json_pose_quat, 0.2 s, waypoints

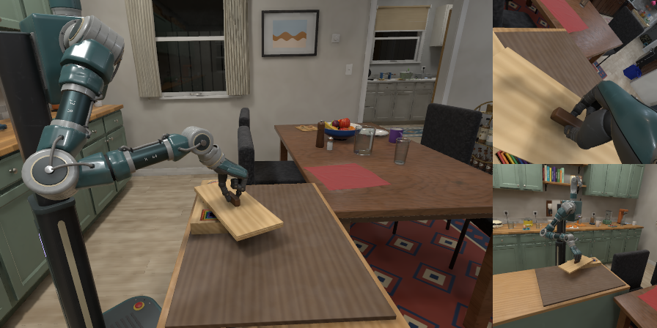R 303 -381 109, 0 0 -100, 95 -30 1, 5, tips 15 31 124, 16 58 126, 7 45 63, -10 43 56, -22 42 51. Base. Camera -205 -971 492, 65 68 -34, 72 -70 -2
{"arm": {"position": [0.303, -0.381, 0.109], "rotation": [0.003, 0.805, 0.593, 0.000], "gripper": 0.005, "thumb": [0.015, 0.031, 0.124], "index": [0.016, 0.058, 0.126], "middle": [0.007, 0.045, 0.063], "ring": [-0.010, 0.043, 0.056], "little": [-0.022, 0.042, 0.051]}, "base": [0.000, 0.000, 0.000]}

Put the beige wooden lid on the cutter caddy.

{"arm": {"position": [0.327, -0.338, 0.107], "rotation": [0.002, 0.860, 0.511, -0.002], "gripper": 0.000, "thumb": [0.018, 0.059, 0.113], "index": [0.022, 0.031, 0.113], "middle": [0.007, 0.044, 0.064], "ring": [-0.010, 0.042, 0.056]}}
